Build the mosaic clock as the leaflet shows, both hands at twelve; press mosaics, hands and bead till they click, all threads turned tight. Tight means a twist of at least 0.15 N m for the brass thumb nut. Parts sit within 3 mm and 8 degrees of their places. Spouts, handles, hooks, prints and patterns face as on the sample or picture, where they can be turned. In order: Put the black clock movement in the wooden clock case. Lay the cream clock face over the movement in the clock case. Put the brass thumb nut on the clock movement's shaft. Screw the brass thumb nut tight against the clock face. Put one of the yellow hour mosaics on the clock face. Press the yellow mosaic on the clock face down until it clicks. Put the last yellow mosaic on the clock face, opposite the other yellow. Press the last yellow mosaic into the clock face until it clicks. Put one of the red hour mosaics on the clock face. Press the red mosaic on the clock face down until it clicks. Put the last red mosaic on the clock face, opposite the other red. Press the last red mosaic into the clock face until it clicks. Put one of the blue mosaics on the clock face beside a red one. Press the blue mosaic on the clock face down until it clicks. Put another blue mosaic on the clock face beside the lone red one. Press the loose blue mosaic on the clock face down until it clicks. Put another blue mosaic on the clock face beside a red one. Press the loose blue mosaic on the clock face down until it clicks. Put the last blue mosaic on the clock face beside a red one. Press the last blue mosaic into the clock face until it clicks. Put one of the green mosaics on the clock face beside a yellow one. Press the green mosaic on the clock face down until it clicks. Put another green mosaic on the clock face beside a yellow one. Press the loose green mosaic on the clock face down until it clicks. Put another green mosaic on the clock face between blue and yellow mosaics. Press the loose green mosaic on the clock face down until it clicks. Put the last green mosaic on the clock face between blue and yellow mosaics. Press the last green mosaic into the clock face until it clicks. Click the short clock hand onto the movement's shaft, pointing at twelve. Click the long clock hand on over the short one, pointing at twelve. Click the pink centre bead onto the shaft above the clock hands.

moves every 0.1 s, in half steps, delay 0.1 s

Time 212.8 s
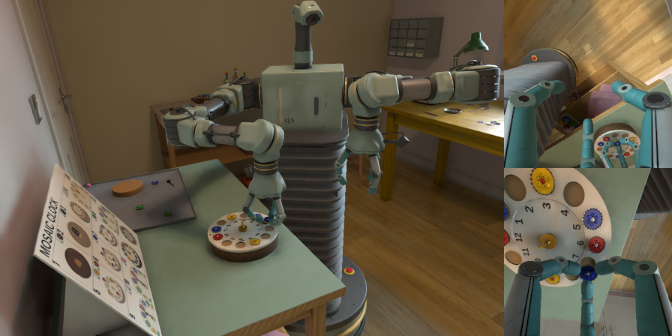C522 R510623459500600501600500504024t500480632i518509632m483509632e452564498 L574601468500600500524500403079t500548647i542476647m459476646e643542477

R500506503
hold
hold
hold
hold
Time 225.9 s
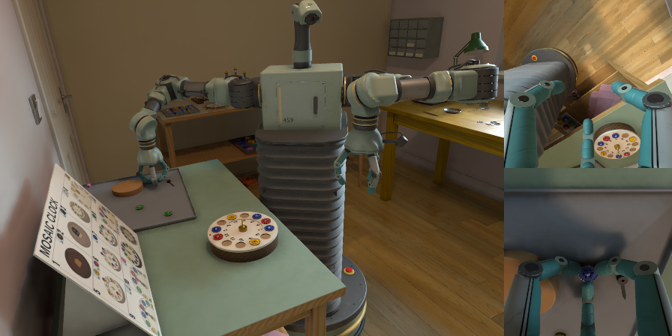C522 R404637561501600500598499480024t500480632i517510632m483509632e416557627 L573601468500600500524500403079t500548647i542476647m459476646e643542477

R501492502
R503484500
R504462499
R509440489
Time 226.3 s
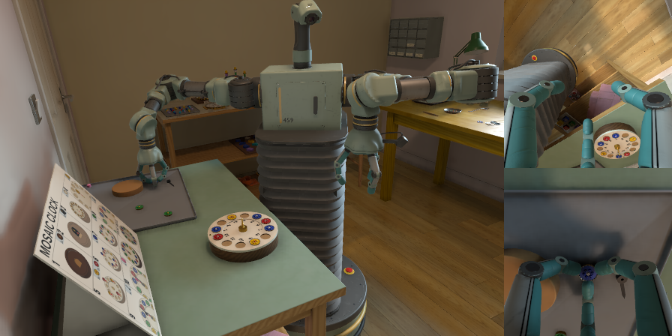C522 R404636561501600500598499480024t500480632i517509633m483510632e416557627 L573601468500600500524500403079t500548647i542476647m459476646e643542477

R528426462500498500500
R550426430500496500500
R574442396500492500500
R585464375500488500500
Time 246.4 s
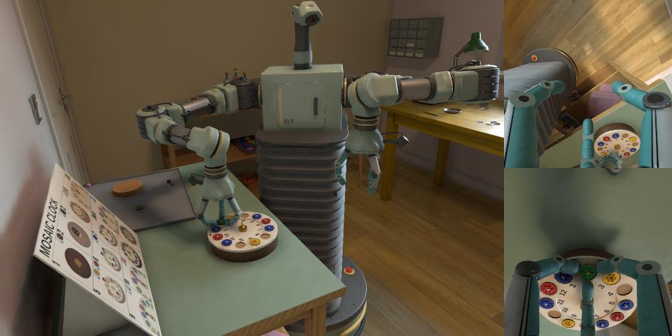C522 R476628469500600500587500549031t500477633i520511632m480511632e426565518 L573601468500600500524500403079t500548647i542476647m459476646e643542477

Rt500505500i496498500m504498500
Rt500504500i496498500m504498500
R500496503t500503500i496498500m504498500
Rt500501499i498499499m502498499
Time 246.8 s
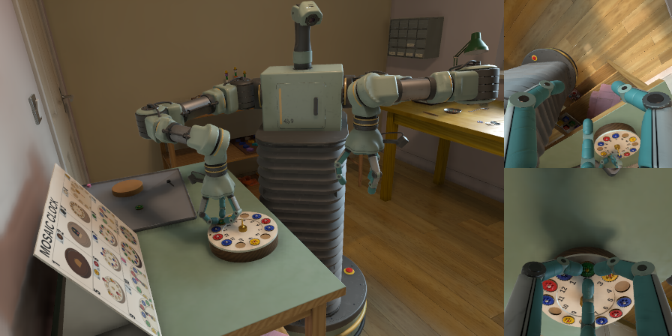C522 R477627470500600500587500549019t500483633i515509632m485509633e426564518 L573601468500600500524500403079t500548647i542476647m459476646e643542477

Rt500507495i490494493m510494493
Rt500501499i497499499m503498499
Rt500505497i493496495m507496495
Rt500499502i501501502m499501502
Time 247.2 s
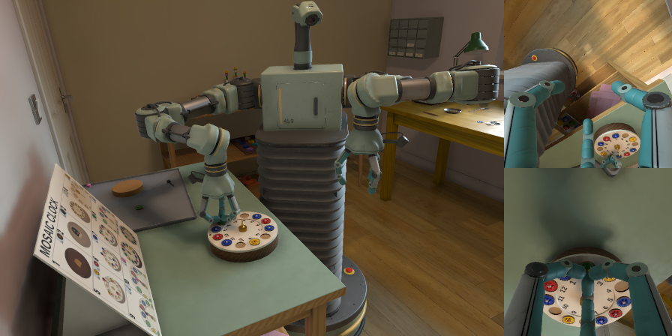C522 R477626470500600500587500549007t500487630i509505629m491505629e426564518 L573601468500600500524500403079t500548647i542476647m459476646e643542477

Rt500498502i504502503m496502503
Ri505503504m495503504
hold
R501502502t500500501
R501506502
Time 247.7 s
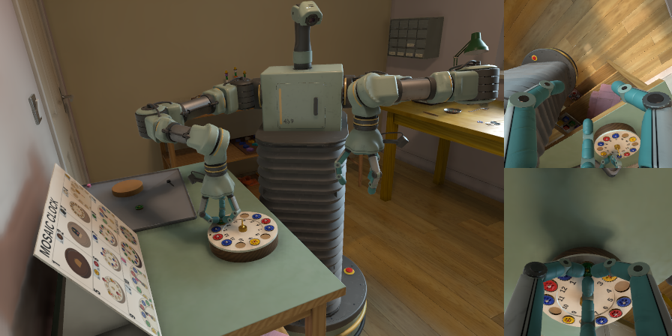C522 R477626470500600500587500549013t500485632i512507632m488507632e426564518 L573601468500600500524500403079t500548647i542476647m459476646e643542477

R501512502
R500516503
R500520503
R500522503t500499501i500500501
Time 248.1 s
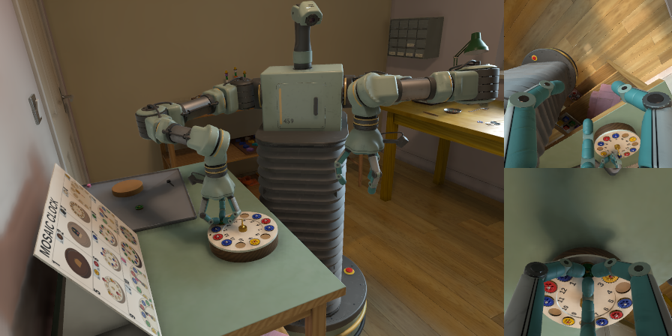C522 R477627469500600500587500549013t500486632i513507632m488507632e426564518 L573601468500600500524500403079t500548647i542476647m459476646e643542477

Rt500499502
Ri500500501
R500514503t500498501i501501501m498501501
R500508503t500496502i503502502m496502502
R500496503t500494502i504503502m495503502
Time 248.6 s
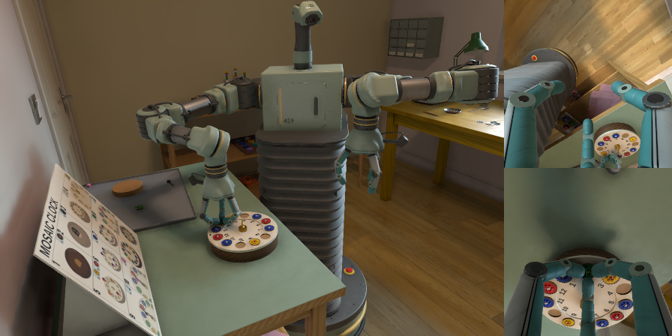C522 R477628469500600499587500549013t500486631i513507631m488507631e426565518 L573601468500600500524500403079t500548647i542476647m459476646e643542477

R500482503t500494503i505503503
R500476503t500493503m495503502
R500474503t500497501
Rt500499500i501500500m499500500
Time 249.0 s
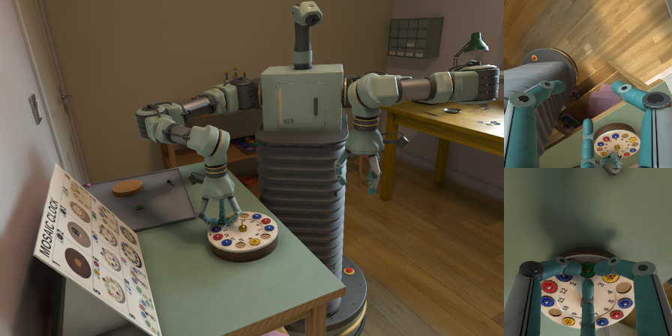C522 R477627469500600500587500549024t500480633i517510633m483510632e426564518 L573601467500600500524500403079t500548647i542476647m459476646e643542477

Rt500501500
Rm501500500
Rm501500500
hold
hold
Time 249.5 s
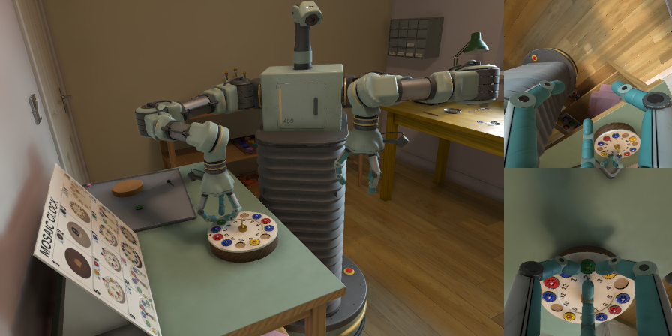C522 R477625469500600500587500549025t500480633i518510633m483510633e426563518 L573601468500600500524500403079t500548647i542476647m459476646e643542477

R497494505
R488494511
R466492522
R442494537500498500500t500496500i503502500m496502500
R408494556t500495500i505503500m495503500
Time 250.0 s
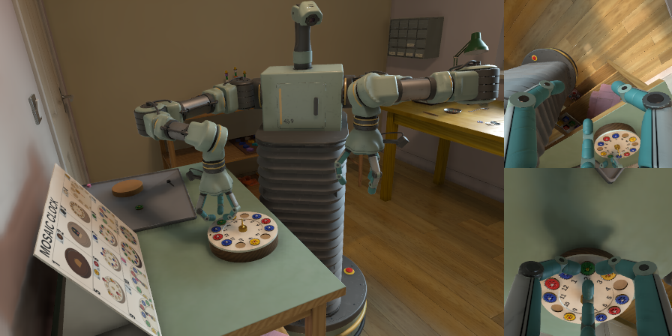C522 R475624471500600500587500549025t500480633i518510633m483510633e425562520 L573601468500600500524500403079t500548647i542476647m459476646e643542477

R383496573500496500500
R364496584
R355498589500496500500
R349498592500494500500
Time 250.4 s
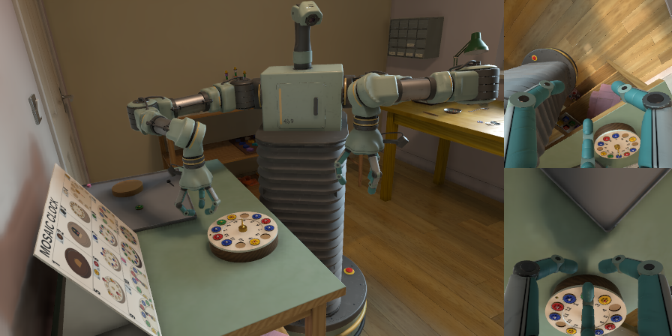C522 R458624480500600500586500550035t500475633i522513633m478513633e414561535 L573601468500600500524500403079t500548647i542476647m459476646e643542477

R349498592500494500500
R349498592500494500500
R351498593500494500500
R354502591501494502500
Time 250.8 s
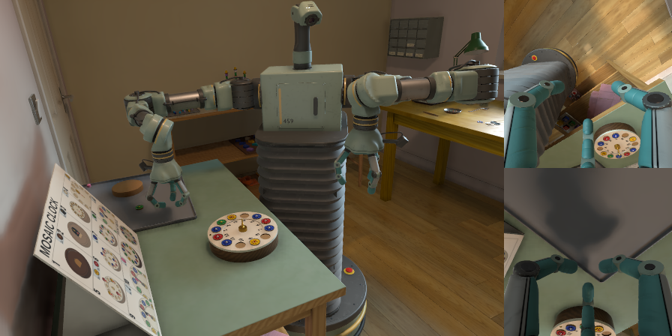C522 R433624495500600500585500553036t500475633i523513633m478513633e405560560 L573601468500600500524500403079t500548647i542476647m459476646e643542477

R362508586501494502500
R385520572
R413530555
R448532535500498500500
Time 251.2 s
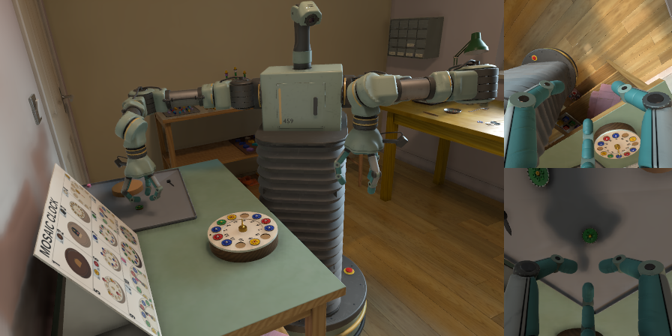C522 R410625509501600500583499556036t500475633i523513633m478513633e403560579 L573601468500600500524500403079t500548647i542476647m459476646e643542477

R475526517
hold
R501504502
hold
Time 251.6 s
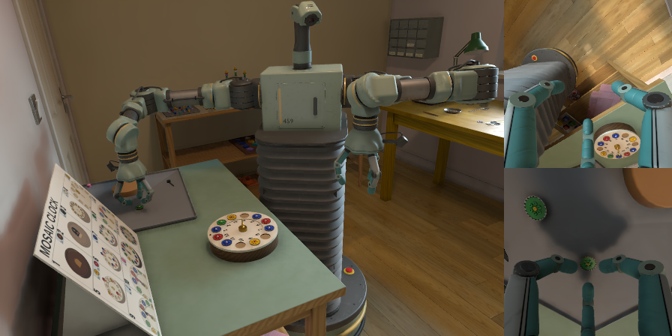C522 R403630513501600500583499556036t500475633i523513633m478513633e403561583 L573601468500600500524500403079t500548647i542476647m459476646e643542477

hold
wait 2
R506496500
hold
hold
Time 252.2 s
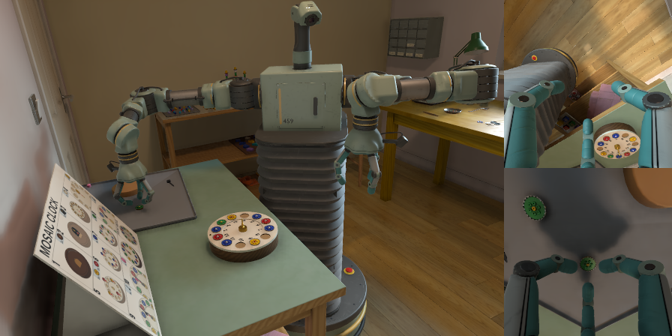C522 R404631513501600500583499556036t500475633i523513633m478513633e403561583 L573601468500600500524500403079t500548647i542476647m459476646e643542477

hold
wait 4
R501502502e501492492
R501510502
R500522503
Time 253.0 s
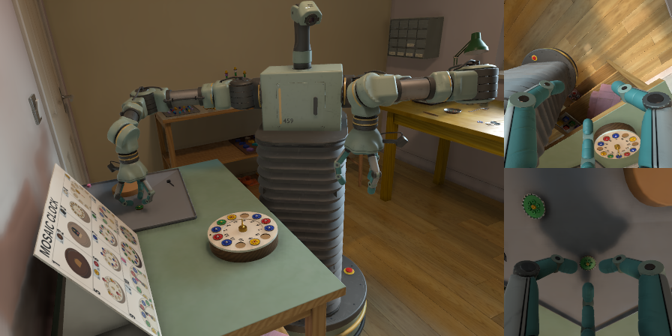C522 R404631513501600500583499556036t500475633i523513633m478513633e403561582 L573601468500600500524500403079t500548647i542476647m459476646e643542477

R500532503
R500530503
R501522502
hold
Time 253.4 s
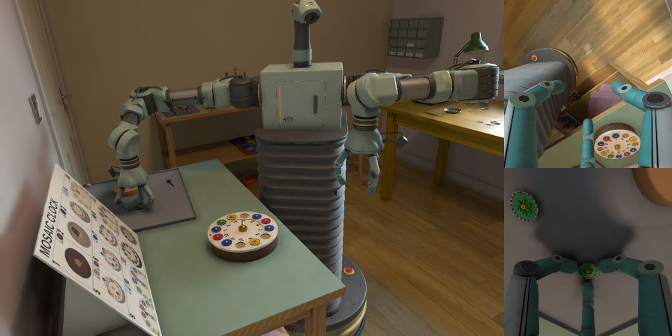C522 R404636513501600500583499556036t500475633i523513633m478513633e403561582 L573601468500600500524500403079t500548647i542476647m459476646e643542477

hold
Rt500499500
Rt500505500i496498500m504498500
Rt500506500m504497500
Rt500505500i496498500m504497500
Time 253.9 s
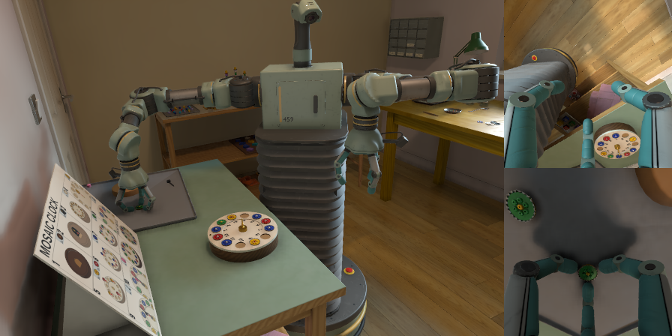C522 R404637513500600500583500556035t500475633i522513633m478513633e403561581 L573601468500600500524500403079t500548647i542476647m459476646e643542477

Rt500503500i496498500m504497500
Rt500502500i496498500m504498500
Rt500503500i499500500m501499500
Rt500500499i498499499m502499499
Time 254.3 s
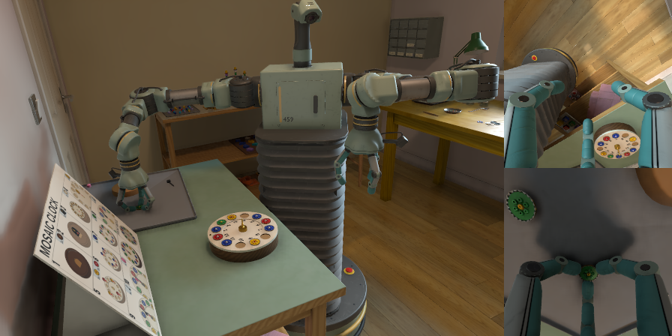C522 R404637513500600500583500556025t500481633i519511633m483510633e403561581 L573601468500600500524500403079t500548647i542476647m459476646e643542477

Rt500501498i496498497m504498497
hold
Rt500502499i495497498m505498498
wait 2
R501492502
R501484502
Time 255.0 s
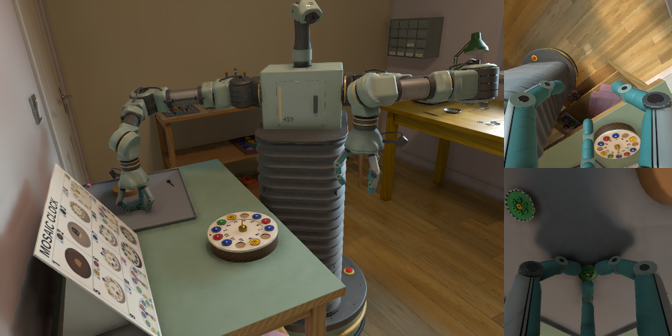C522 R404637513501600500583499556024t500480632i518510632m483509632e403561581 L573601468500600500524500403079t500548647i542476647m459476646e643542477

R506464500500498500500
R513442497498496501500
R543426486498490501500
R577424473501484502500
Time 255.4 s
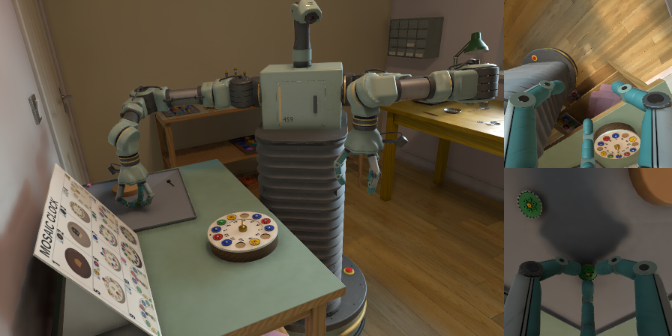C522 R404631512500600500582500557023t500480632i518510632m484509632e403560582 L573601468500600500524500403079t500548647i542476647m459476646e643542477

R613440457501476502500
R637462447501470502500
R648480442500464500500e507496396
R653490441500460500500
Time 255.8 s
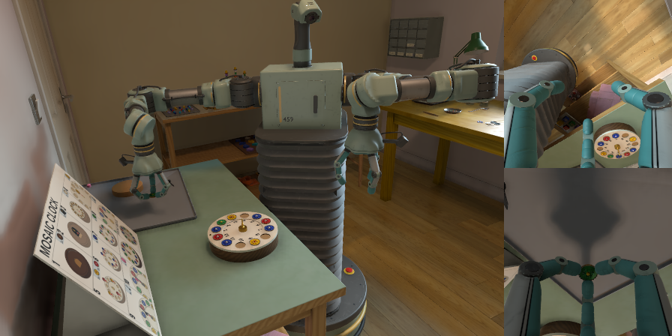C522 R422622505499600500574500568023t500480632i518510632m484509632e403559575 L573601468500600500524500403079t500548647i542476647m459476646e643542477

R654494442502456499500
R656496441500454497500
R657498442500454497500
R656498441499454498500m504497498
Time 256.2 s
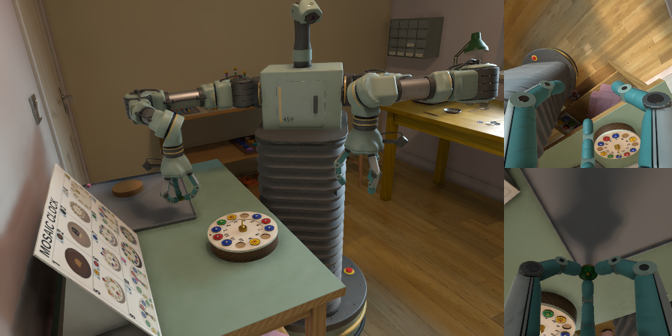C522 R446622495500600501555500583023t500480632i518510632m484509632e406559556 L573601468500600500524500403079t500548647i542476647m459476646e643542477

R656498441500454500500
R654498442500456500500
R650500443500460500500
R640500447499464498500
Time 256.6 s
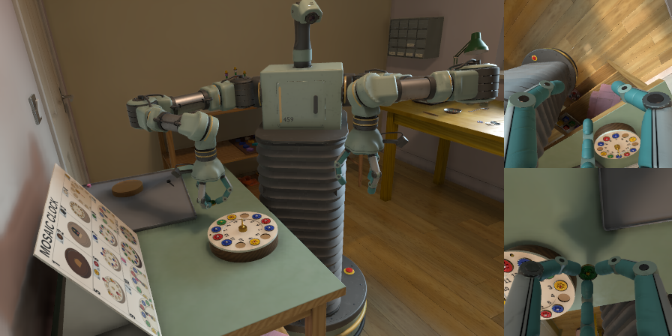C522 R472622486500600501532499595023t500480632i518509632m483508633e416560532 L573601468500600500524500403079t500548647i542476647m459476646e643542477

R619506457499470498500
R593508467499478498500
R559512480499486498500
R530512489
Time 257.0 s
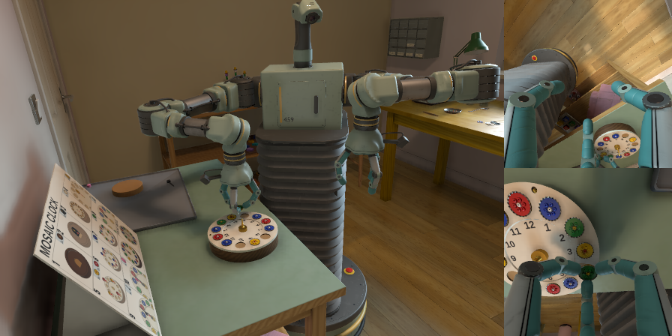C522 R491623478500600501516499599023t500480632i518509632m483508633e429561515 L573601468500600500524500403079t500548647i542476647m459476646e643542477

hold
hold
hold
hold
R500498503
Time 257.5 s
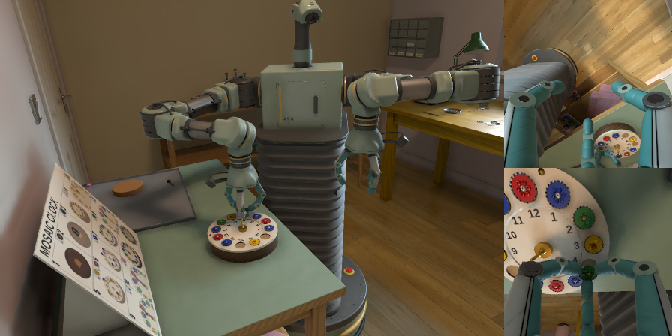C522 R493625477500600500514500599023t500480632i518509632m483508633e432562512 L573601468500600500524500403079t500548647i542476647m459476646e643542477

hold
R498500504
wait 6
R500500503500498500500
R498504504500496500500
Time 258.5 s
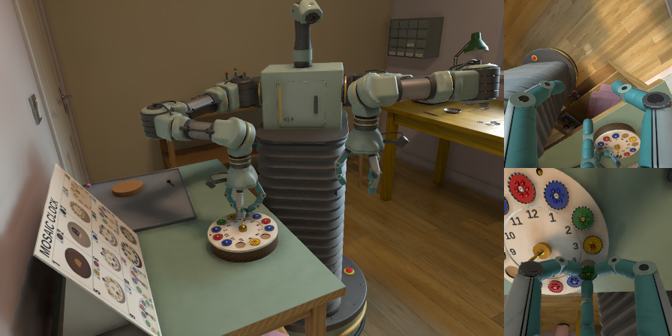C522 R493625478500600500514500599023t500480632i518509632m483508633e432562513 L573601468500600500524500403079t500548647i542476647m459476646e643542477

R498510504
R498514504
R500514503500498500500
Ri497498498m503499498
